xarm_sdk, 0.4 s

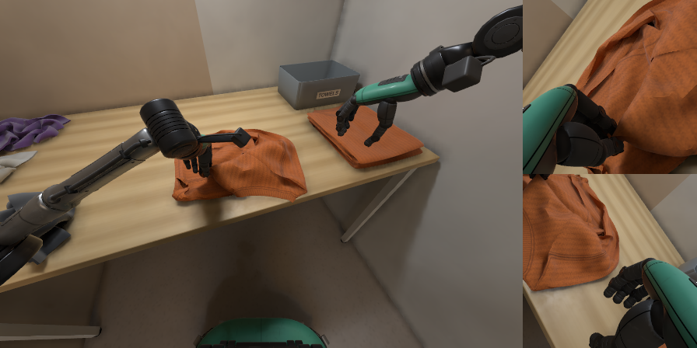R 523 -217 165, 1 0 -100, 66 75 1, 46, tips 15 16 124, 21 77 125, 4 78 125, -12 78 122, -28 80 109. L 504 145 68, 0 10 -99, -99 -11 -1, 0, tips 16 -40 126, 21 -54 126, 3 -48 126, -12 -47 121, -28 -49 109. Base. Head 0 34. Camera 187 0 402, 67 0 -74, 0 -100 0
right.set_servo_cartesian([523.2, -217.3, 165.0, 179.5, 0.3, 138.4])
right.set_gripper_position(409)
right.move_thumb(15.3, 16.2, 124.5)
right.move_index(21.0, 77.1, 125.1)
right.move_middle(4.3, 77.7, 125.4)
right.move_ring(-12.3, 78.2, 121.9)
right.move_little(-27.8, 79.6, 109.2)
left.set_servo_cartesian([504.2, 145.0, 68.1, -179.5, 5.9, -83.8])
left.set_gripper_position(0)
left.move_thumb(16.3, -39.8, 125.5)
left.move_index(20.8, -54.3, 126.4)
left.move_middle(3.3, -47.9, 125.8)
left.move_ring(-12.4, -46.5, 121.0)
left.move_little(-27.6, -49.0, 109.0)
base.move(0.0, 0.0, 0.0)
head.move(0.0, 34.5)

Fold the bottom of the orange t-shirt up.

right.set_servo_cartesian([523.1, -217.2, 165.0, 179.5, 0.3, 138.4])
right.set_gripper_position(407)
right.move_thumb(15.0, 15.6, 124.5)
right.move_index(21.0, 77.0, 125.1)
right.move_ring(-12.3, 78.3, 121.9)
right.move_little(-27.6, 79.4, 109.0)
left.set_servo_cartesian([502.0, 116.8, 92.9, -179.6, 5.9, -83.7])
left.move_thumb(21.9, -86.3, 97.1)
left.move_index(19.0, -28.0, 113.1)
left.move_middle(5.8, -35.1, 118.0)
left.move_ring(-12.4, -47.3, 121.2)
left.move_little(-27.6, -49.6, 109.0)
base.move(-0.1, 0.0, 0.0)
